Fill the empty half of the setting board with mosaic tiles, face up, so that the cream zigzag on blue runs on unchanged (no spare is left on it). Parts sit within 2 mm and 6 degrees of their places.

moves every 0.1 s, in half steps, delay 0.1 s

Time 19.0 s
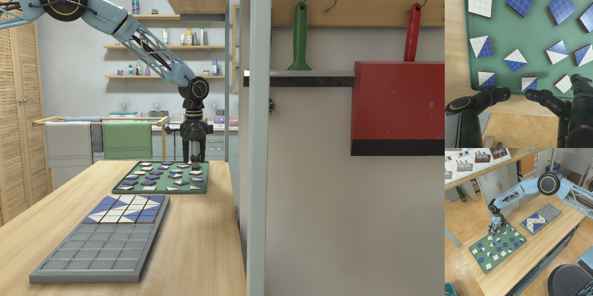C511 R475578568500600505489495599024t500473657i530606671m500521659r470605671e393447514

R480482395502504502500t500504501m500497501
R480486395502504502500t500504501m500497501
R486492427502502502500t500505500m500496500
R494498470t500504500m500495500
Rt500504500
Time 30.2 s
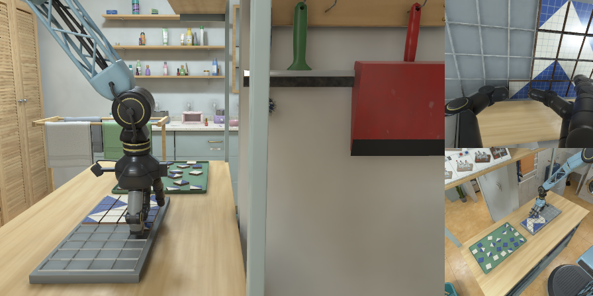C511 R452585458500599512498488599037t500469657i530613666m500530661r470613666e379427437

R503468520500502500500i500507494r500507495
R506466540498504500500r500504496
R510470566498506500500r500503498
R513478585498508500500i500501499
R514484597498510500500
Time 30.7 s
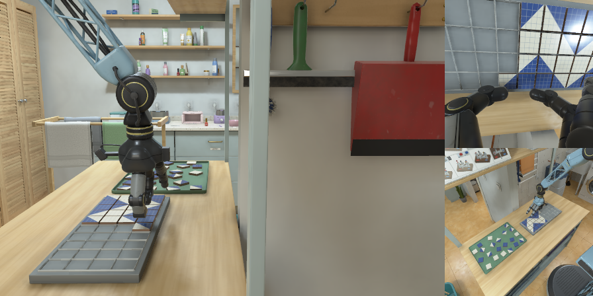C511 R453577468500599512501488599039t500468658i530624658m500530661r470625657e379420446

R516486605498512500500
R514488609498512500500
R514492611498512500500
R516494609498512500500
R516496609498512500500
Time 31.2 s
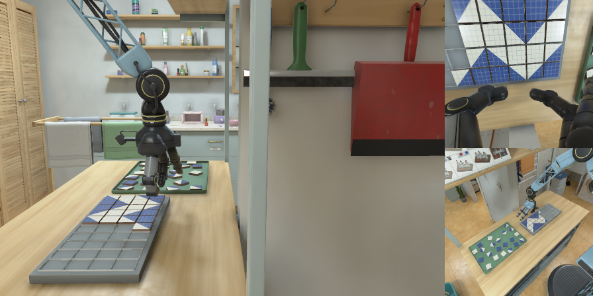C511 R457574493501600510511490599039t500468658i530624657m500530661r470625657e382419463

R516496611498512500500
R514498611498514500500
R514498609498514500500
R516498609500514498500
R516500609498514498500
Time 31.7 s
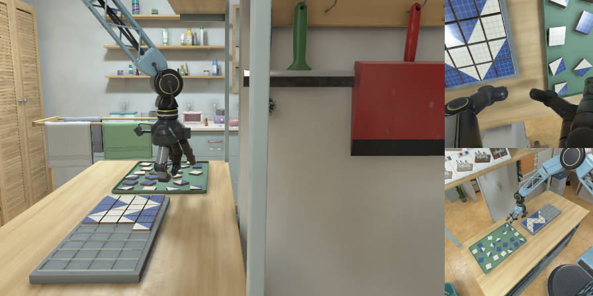C511 R462573525501600508525492597039t500468658i530624657m500530661r470624657e386422489

R514502609498514500500
R514504611498512500500
R516504609498512500500
R516504609498512500500
R516504609500512500500
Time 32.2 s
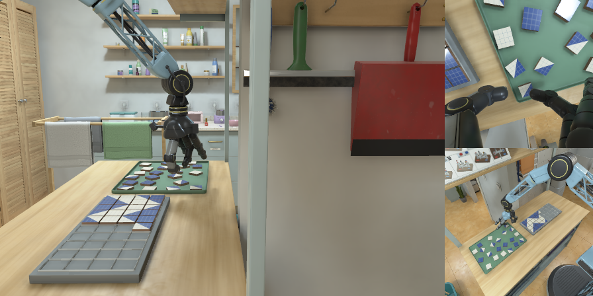C511 R466574551502600506535494593039t500468658i530624657m500530661r470624657e387428506

R514508609500512498500
R514510609498512498500
R514512609498512500500
R516512607500512500500
R515514595500510500500
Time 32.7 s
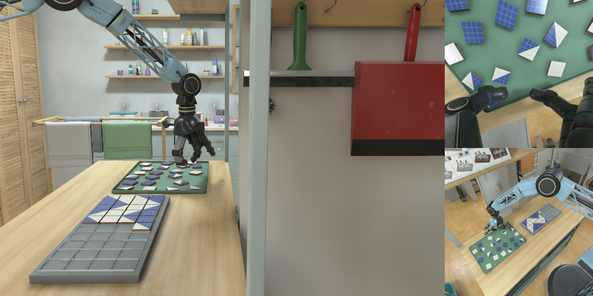C511 R470577582501600504547496588039t500468658i530624657m500530661r470624657e387446530

R511516584500508498500
R508518568500506498500
R507518552
R506518532
R503518520
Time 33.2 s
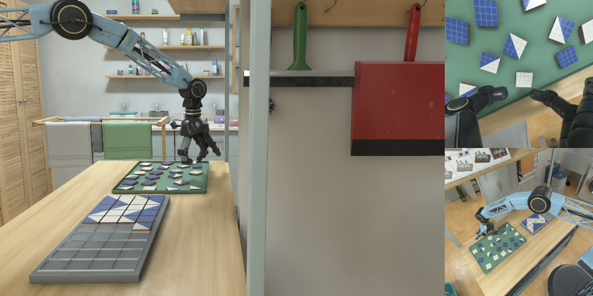C511 R473581601502600503552497585039t500468658i530624657m500530661r470624657e386461541

R501516510
R500512504
R500512498
R500508498
hold
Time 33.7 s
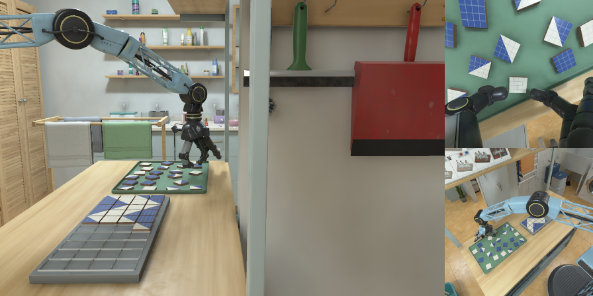C511 R473585603502600503552496585039t500468658i530624657m500530661r470624657e386465542

R500500500
R500500500
hold
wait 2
R502512500
R502526500
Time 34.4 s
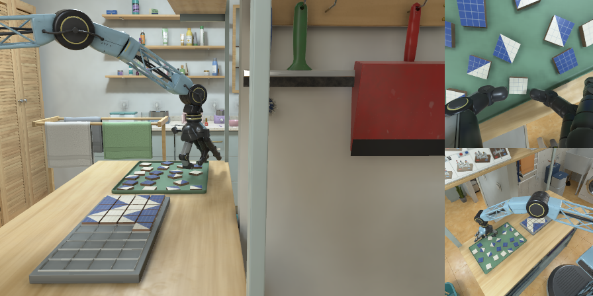C511 R473585603502600503552496585039t500468658i530624657m500530661r470624657e386466542

R500528498
R500518498
R500510498
R500506500
hold
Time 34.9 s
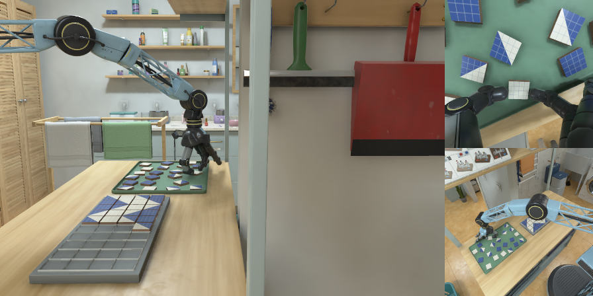C511 R474590603502600503552496585039t500468658i530624657m500530661r470624657e387469542

hold
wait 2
Rt500502500m500498500
Rt500505500m500494500
Rt500505500
Rt500504500m500494500
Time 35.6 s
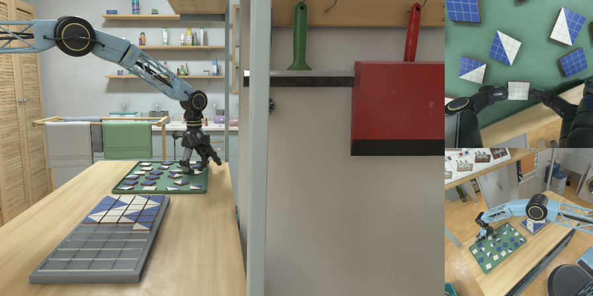C511 R474591603502600503552496585033t500470658i530624657m500527661r470624657e387469542

Rt500499500m500498499
Rt500501498i500496503m500495497r500498502
Ri500493506r500494505
R500498500t500503498i500492506m500495498r500493506
R500494500t500503499i500492506r500493506
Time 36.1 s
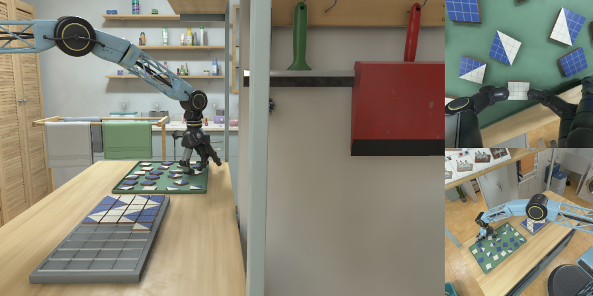C511 R474591603502600503552496585032t500470658i530618662m500525660r470620661e387470542

R500488500i500492506m500496499r500494505
R500484498i500493505r500496503
R500478498i500493505
R500474496
R497468484i500496502
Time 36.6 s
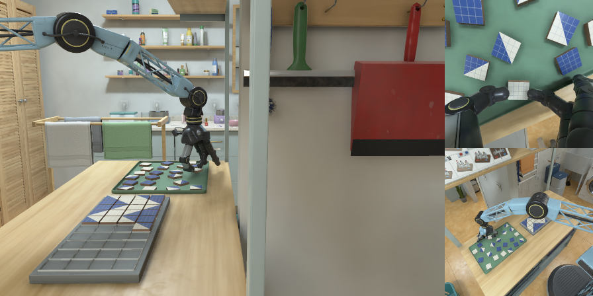C511 R474586603502600503552496586032t500470658i530608670m500525660r470611668e386466542

R492464466500496500500
R487466441500494500500
R483472421502492500500
R479478405502490500500
R476480393502488500500
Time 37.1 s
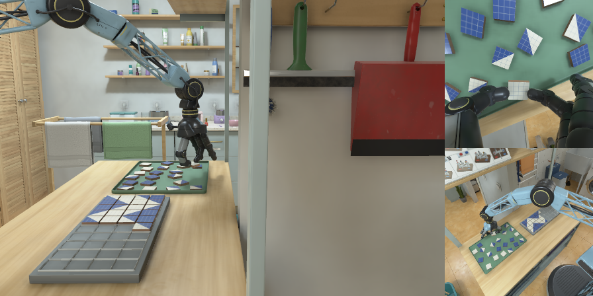C511 R470579586503600504546495588032t500470658i530606670m500525661r470611668e387446530

R476482389502488502500
R476486387502488502500
R476490389500488502500
R476490389500488500500
R476492389502486500500
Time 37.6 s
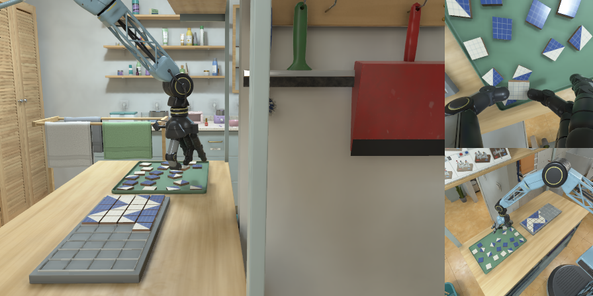C511 R463575558503600506536493593032t500470658i530606670m500525660r470611668e386429510

R476494387502486502500
R476494387502486502500
R478496389502486500500
R476498389502486500500
R476498387502488502500
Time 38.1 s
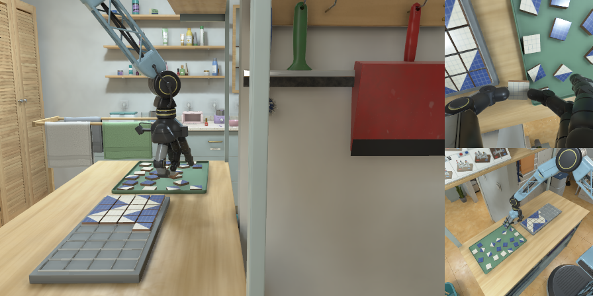C511 R458574531503600509524491597031t500470658i530606670m500525660r470611668e385421492

R476500387502488502500
R476500389502486500500
R476502389502486500500
R476502387502488500500
R476504387502488502500e483496419
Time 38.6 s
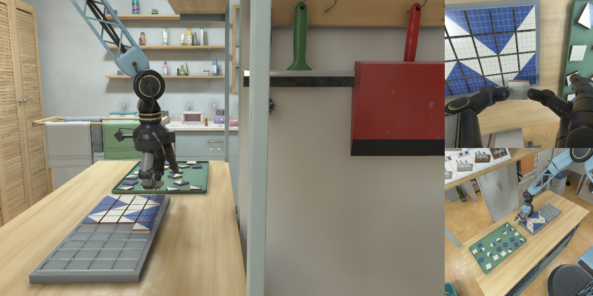C511 R450574499502599511511489599032t500470658i530606670m500525661r470611668e381416465

R476506389502488502500
R476508391502488500500
R476512391502490500500
R478512399502490502500
R481514413502492502500
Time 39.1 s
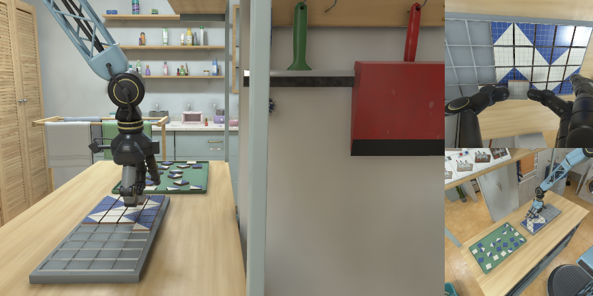C511 R445577473501599513502487599031t500470658i530606670m500525661r470611668e376416448

R486514433
R489516449500498500500
R492518464
R495518478
R497516490
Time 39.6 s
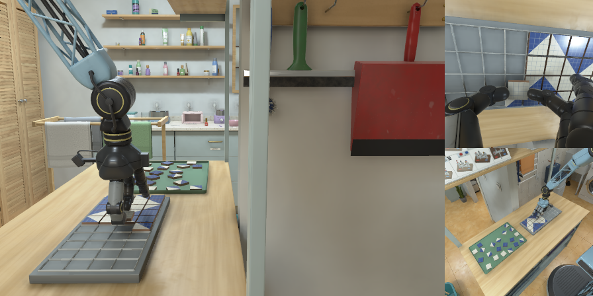C511 R441581458500599514498486599032t500470658i530606670m500525661r470611668e373420434

R500514496
R500512500
hold
R498504502
R498502500500498500500
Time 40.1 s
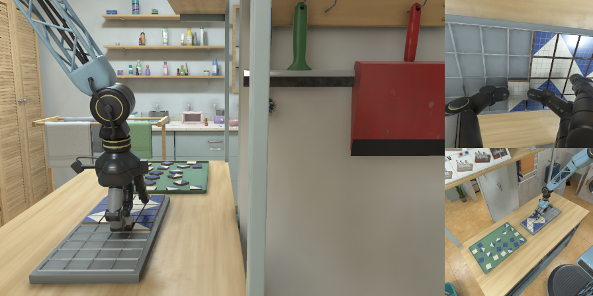C511 R441584458500599514498486599032t500470658i530606670m500525661r470611668e374422434

hold
hold
hold
R500506502
R502510502
R502512500t500502499i500501500r500504497
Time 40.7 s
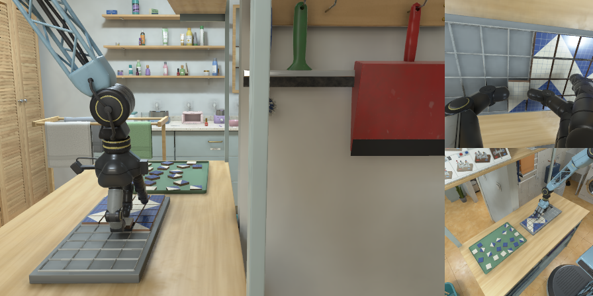C511 R441585458499599514498486599032t500470658i530606670m500525661r470611668e375423434

R500508500i500502499
Ri500502499
R500500500i500502499r500504497
R500500500r500504497
hold
Ri500501499
